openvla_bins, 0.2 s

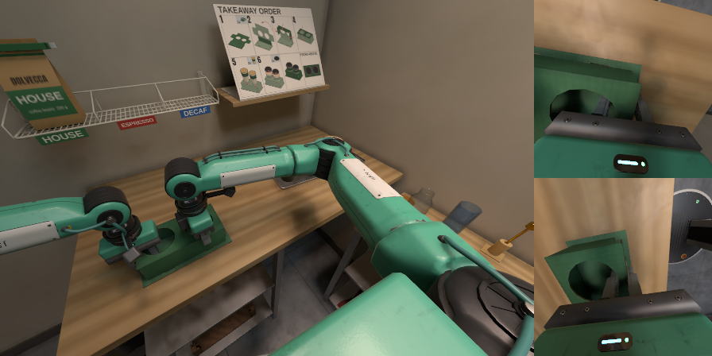R -173 165 528, 2 79 62, 54 51 -66, 16. L -322 228 512, 2 80 60, -85 33 -42, 39. Base. Camera 516, 0 -78 -63

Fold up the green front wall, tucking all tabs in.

129 132 131 128 128 128 22 128 128 128 128 128 128 90 128 128 128
